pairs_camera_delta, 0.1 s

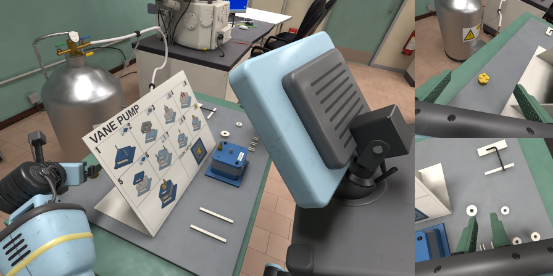R 141 -130 877, -49 52 69, 46 -52 72, 23. L -349 73 618, -13 -7 99, 99 1 13, 110. Base. Camera 588, 9 -78 -62

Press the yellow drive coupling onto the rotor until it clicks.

L: position x=+0 y=+4 z=+20 rotation rx=+0.1 ry=+0.0 rz=-0.1 grip=-40 | base forward=+0 left=+0 turn_left=+0.0
